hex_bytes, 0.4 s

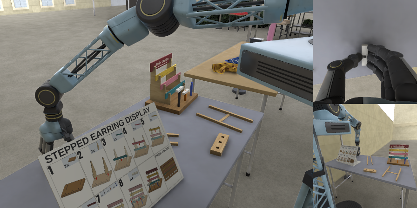R -372 627 790, -2 100 -2, -75 -3 -66, 11, tips 0 -19 176, 30 15 178, 0 16 178, -30 17 178. Base. Camera 662, 1 44 90, 100 -1 0

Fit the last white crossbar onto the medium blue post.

78046F5CD8087F2951FFF800800800800800800800800800800800800800800800
